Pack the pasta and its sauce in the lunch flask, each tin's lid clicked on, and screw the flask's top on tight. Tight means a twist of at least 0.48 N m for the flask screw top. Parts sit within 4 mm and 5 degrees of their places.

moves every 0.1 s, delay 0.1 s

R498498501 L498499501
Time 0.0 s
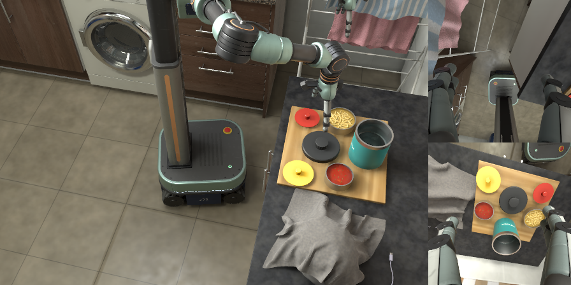C553 R575800511500600500496500600126t500425646i512574647m488574647e503710495 L622831658500600500504500400126t500575645i512426647m488426647e543777671

B500499498
B501497491
B501495482
B502492473
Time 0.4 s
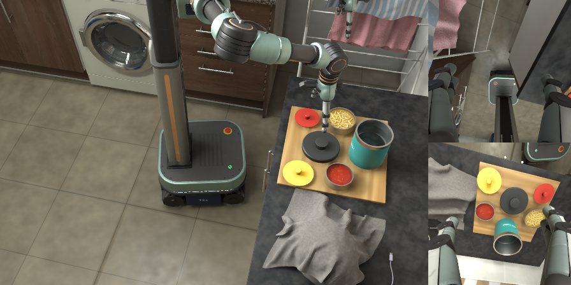C553 R573800509500600500497500600126t500425646i512574647m488574647e502710494 L623831656500600500503500400126t500575645i512426647m488426647e544777669

B502489464
B503486454
B503484447
R497499500 B504482440
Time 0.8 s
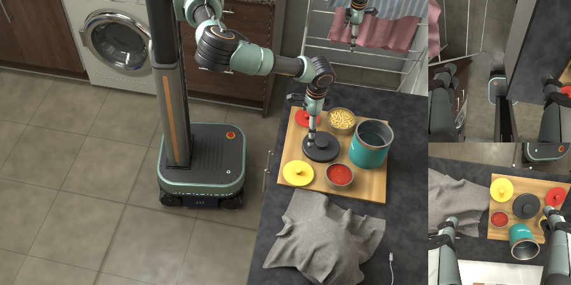C553 R561800493500600500508500600126t500425646i512574647m488574647e490710487 L626831633500600500492500400126t500575645i512426647m488426647e548777657

B504480433
B504478428
B504476422
B504475419
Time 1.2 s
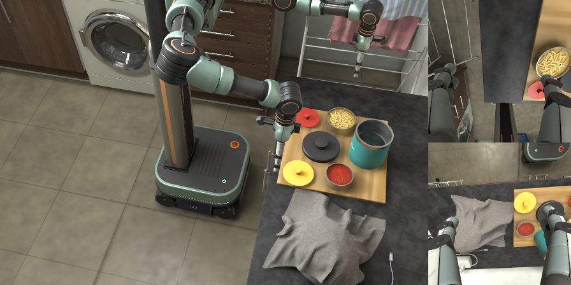C553 R534800468500600500528500596126t500425646i512574647m488574647e464711477 L626831593500600500473500404126t500575645i512426647m488426647e554777633

B504475417
B504474415
B505474413
B505474413
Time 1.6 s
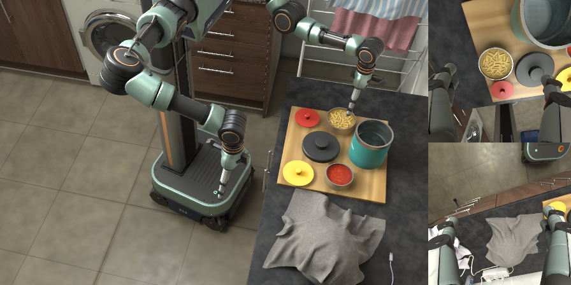C553 R496800445500600500550500587126t500425646i512574647m488574647e430711470 L614831545500600500451500413126t500575645i512426647m488426647e554777601

B505474413
B504474416
B504475419
B504477425
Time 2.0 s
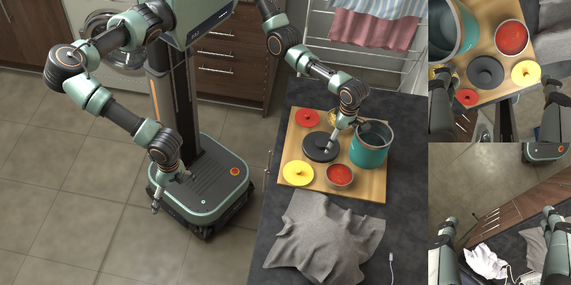C553 R452800432500600500569500572126t500425646i512574647m488574647e394711473 L591831500500600501431500428126t500575645i512426647m488426647e547777569

B504479429
L501499503 B504481436
B503483442
B503485449
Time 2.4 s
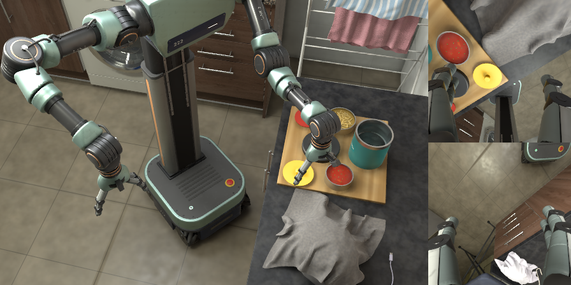C553 R419800430501600500581499559126t500425646i512574647m488574647e366711481 L568831473500600501419500441126t500575645i512426647m488426647e535777545

B502488459
B502490466
B502492476
B502495485
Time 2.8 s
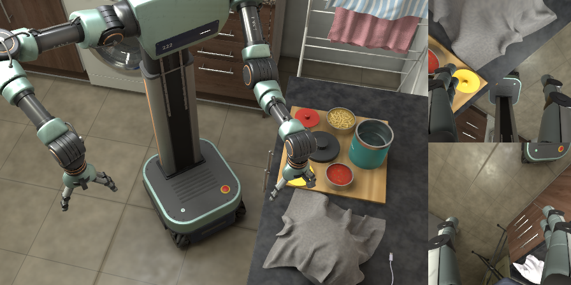C553 R394800432500600500588499547126t500425646i512574647m488574647e349710489 L547831454500600500412500452126t500575645i512426647m488426647e525777531

hold
hold
hold
hold
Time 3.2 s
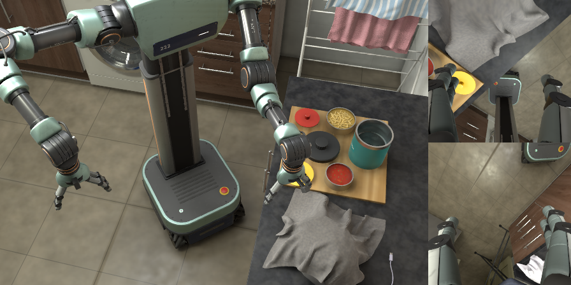C553 R391800432500600500589500546126t500425646i512574647m488574647e346710491 L545831452500600500411500454126t500575645i512426647m488426647e522777528

hold
hold
hold
hold
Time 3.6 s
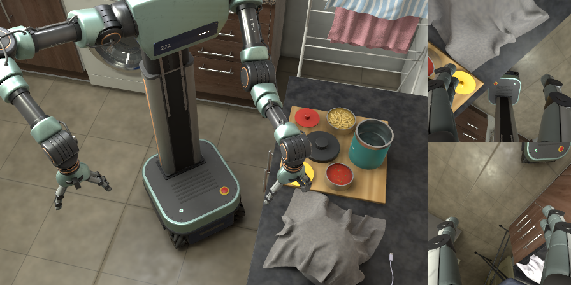C553 R391800432500600500589500546126t500425646i512574647m488574647e346710491 L545831452500600500411500454126t500575645i512426647m488426647e522777529

hold
hold
L501499504t500499500i500501500m500501500
L505503517t500491500i500509500m500509500
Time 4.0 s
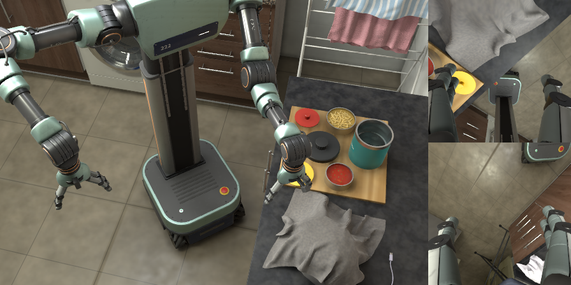C553 R391800432500600500589500546126t500425646i512574647m488574647e346710491 L545831452500600500411500454126t500575645i512426647m488426647e522777529

L509507532t500488500i500512500m500512500
L514511547t500489500i500511500m500511500
L516512553t500492500i500511500m500511500
L517514556t500493500i500511500m500511500
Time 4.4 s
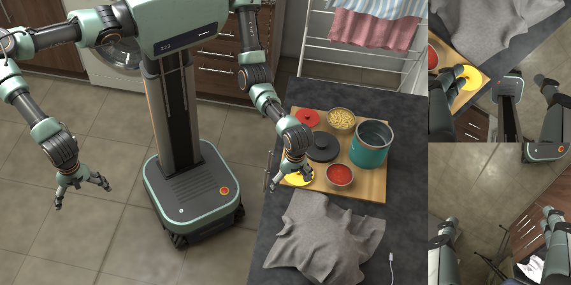C553 R391800432500600500589500546126t500425646i512574647m488574647e346710491 L548834462500600500411500454109t500564646i512438647m488438647e521787537

L516514555t500494500i500511500m500511500
L517514554t500494500i500511500m500511500
L517513553t500494500i500511500m500511500
L517513554t500493500i500511500m500511500
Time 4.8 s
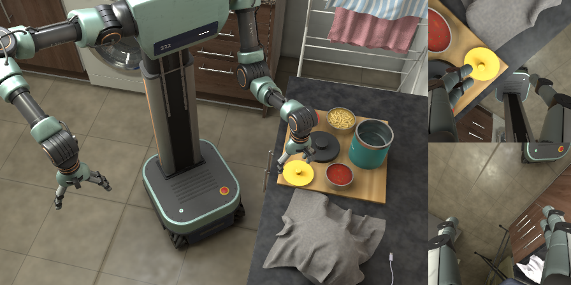C553 R391800433500600500589500546126t500425646i512574647m488574647e346710491 L554840485500600500411500454088t500556646i512451647m488451647e521801554

L517513555t500492500i500511500m500511500
L517514556t500491500i500512500m500512500
L517514555t500491500i500512500m500512500
L517514555t500491500i500512500m500512500
